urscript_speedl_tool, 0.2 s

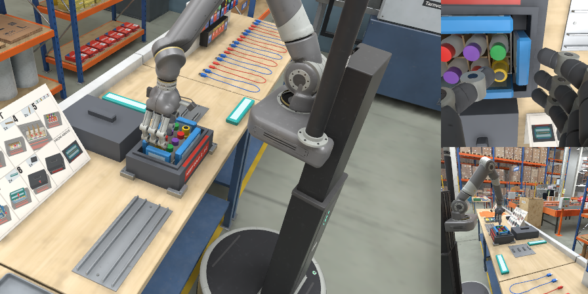R -99 788 1047, -3 100 -6, -42 -7 -91, 51, tips 0 -38 176, 30 37 178, 0 36 178, -30 37 179. Base. Camera 965, 7 61 79, 99 -12 0

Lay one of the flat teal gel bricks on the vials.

speedl(in_tool([0.033, -0.234, -0.054, 0.03, -0.02, 0.66]), a=5)
rq_move(128)
set_thumb([0.000, -0.009, 0.000])
set_index([0.000, 0.011, 0.000])
set_middle([0.000, 0.005, 0.000])
set_ring([0.000, 0.005, 0.000])
set_base([0.000, 0.000, 0.00])
